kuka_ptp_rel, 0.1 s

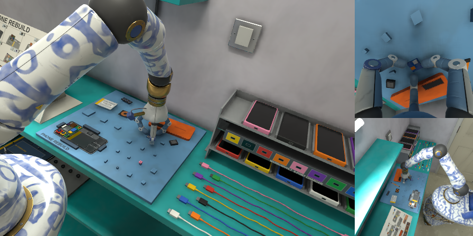R joints 30 46 29 97 -30 45 -18, 549 -77 814, 0 0 -100, 85 52 0, 34, tips 0 -24 133, 22 13 133, -22 13 133. Torso joints 504. Base. Camera -34 -390 1375, 76 30 -57, 47 -87 17

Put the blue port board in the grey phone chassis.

GRIP(26.4)
SET_index({index_x -1.4, index_y -0.9, index_z 0.0})
SET_middle({middle_x 1.2, middle_y -0.6, middle_z 0.0})
